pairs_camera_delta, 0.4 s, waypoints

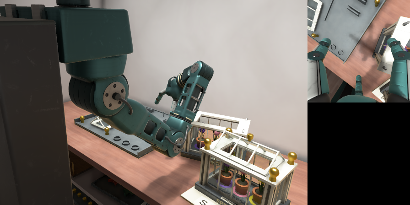R 77 38 1055, -16 77 62, 74 50 -44, 148, tips 0 -84 153, 73 42 152, -73 42 153. Base. Camera 573, 2 -94 -34

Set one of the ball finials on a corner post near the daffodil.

position x=+7 y=-7 z=+18 rotation rx=-0.1 ry=+3.2 rz=-1.8 grip=-19 thumb thumb_x=+0 thumb_y=+12 thumb_z=+0 index index_x=-11 index_y=-6 index_z=+0 middle middle_x=+11 middle_y=-6 middle_z=+0 | base forward=+0 left=+0 turn_left=+0.0
